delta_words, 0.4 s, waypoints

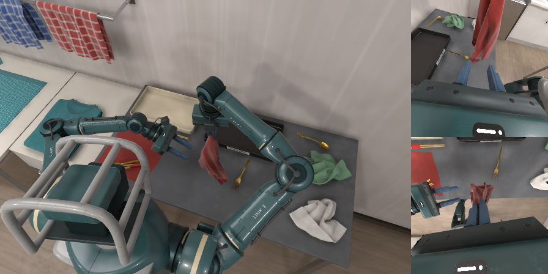R 1 746 511, 0 100 1, 99 0 -15, 3. L -94 876 522, 82 50 -29, -33 0 -94, 37. Base. Camera 1122, -2 83 56, 100 3 0

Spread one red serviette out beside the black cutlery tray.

R right 0 ccw 16 close 2 L right 4 near 20 tipaway 0 close 3 B499500500
